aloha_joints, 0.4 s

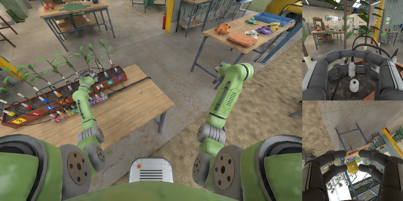R joints 26 6 50 79 29 -95 -31, 645 -472 1082, 74 -36 -57, 63 65 41, 24, tips 18 -20 131, 18 20 130, -18 20 131, -18 -20 131. L joints 32 19 20 56 88 -31 19, 752 483 994, 100 10 0, 10 -100 0, 0, tips 18 7 130, 18 -6 130, -18 -12 130, -18 10 127. Torso joints 684. Base. Head 0 55. Camera 106 1 1520, 57 0 -82, 0 -100 0
[0.555, 0.326, 0.352, 0.985, 1.537, -0.537, 0.330, 0.00, 0.018, 0.007, 0.130, 0.018, -0.006, 0.130, -0.018, -0.012, 0.130, -0.018, 0.010, 0.127, 0.457, 0.104, 0.866, 1.378, 0.507, -1.656, -0.549, 0.19, 0.018, -0.020, 0.131, 0.018, 0.020, 0.130, -0.018, 0.020, 0.131, -0.018, -0.020, 0.131, 0.684, 0.000, 0.000, 0.000, 0.001, 0.958]

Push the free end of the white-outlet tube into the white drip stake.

[0.555, 0.327, 0.347, 0.984, 1.543, -0.533, 0.321, 0.00, 0.018, -0.018, 0.107, 0.018, 0.030, 0.094, -0.018, 0.023, 0.097, -0.018, -0.022, 0.100, 0.457, 0.105, 0.866, 1.378, 0.506, -1.656, -0.549, 0.19, 0.018, -0.021, 0.131, 0.018, 0.021, 0.130, -0.018, 0.020, 0.131, -0.018, -0.020, 0.131, 0.684, 0.000, 0.000, 0.000, 0.001, 0.959]
